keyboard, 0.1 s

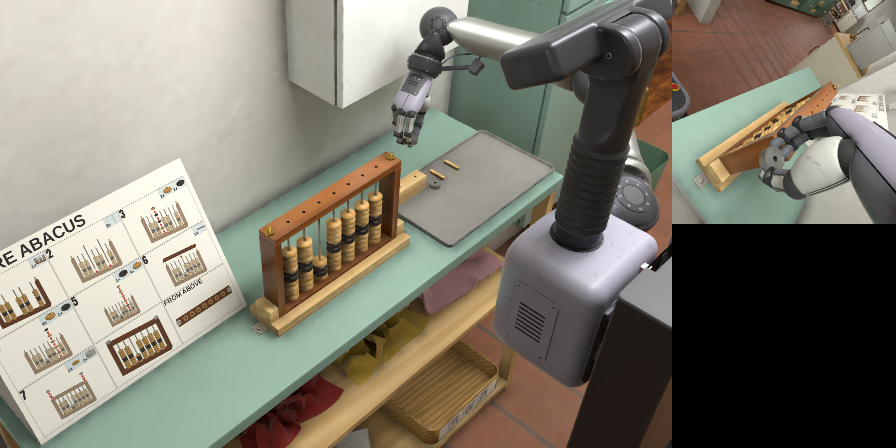R 138 848 1201, 0 100 1, -56 0 -83, 18, tips 13 25 104, 20 56 105, 6 55 105, -8 36 47. Base. Camera 1086, 0 66 75, 100 0 0

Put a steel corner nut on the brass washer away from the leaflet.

> a8 r5 s6 q2 x15 thumb -1 1 0
